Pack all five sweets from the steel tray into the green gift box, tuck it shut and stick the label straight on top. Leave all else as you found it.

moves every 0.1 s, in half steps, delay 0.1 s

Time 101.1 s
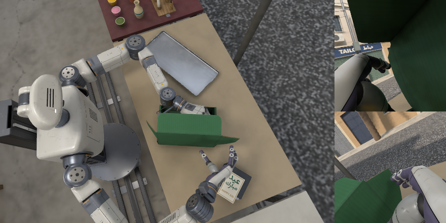C571 R541704276488535593599500513096t515487623i521606624m504606625r487607621l472603603e458723189 L533717299556557440437577515096t515512623i523394624m506394625r490460566l478461560e452714405

R519512512513498513500 L507500484
R511506514 L505500485
R508502516502500503500 L505500490
R506500525 L504500495
R506500532498500501500
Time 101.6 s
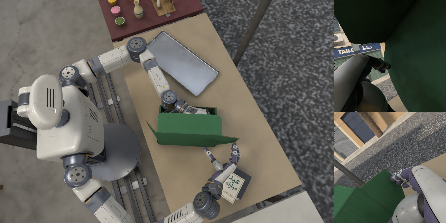C571 R545705280485528595599506514096t515487623i521606624m504606625r487607621l472603603e462724193 L534717296556557440438577515096t515512623i523394624m506394625r490460566l478461560e454714402

R505500542497498499500
R504500545497494502500
R501500539497480507500 L499500498
R500498531499468510500i501500500
R494498528501460513500
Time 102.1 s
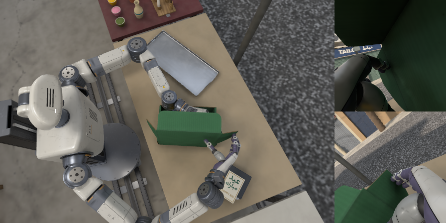C571 R545705288473529592596510525096t515487623i520606624m504607625r487607621l472603603e469724201 L534717296556557440438577515096t515512623i522394624m506394625r490460566l478461560e454714402

R485498526501458513500e537490552 L496500498i502500500
R477498524502462511500i501500500 L492500498
R472496520501466509500 L487500499i503500500
R467498516500474507500 L484498501
R467498511500484504500 L484498501
